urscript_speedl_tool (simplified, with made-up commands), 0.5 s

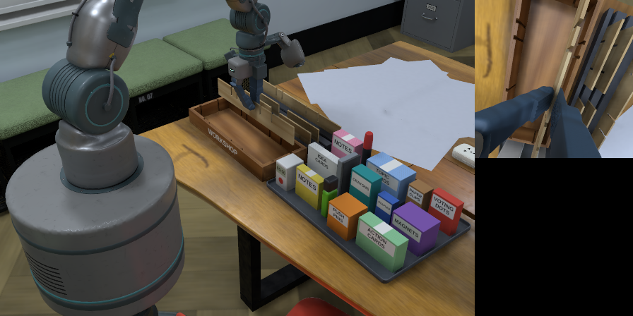R 21 699 1222, 2 100 -1, 83 -1 56, 3. Base. Camera 1556, -2 58 82, 100 3 0

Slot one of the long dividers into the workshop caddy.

speedl(in_tool([0.000, -0.009, 0.010, -0.01, 0.00, 0.00]), a=5)
rq_move(255)
set_base([0.000, 0.000, 0.000])
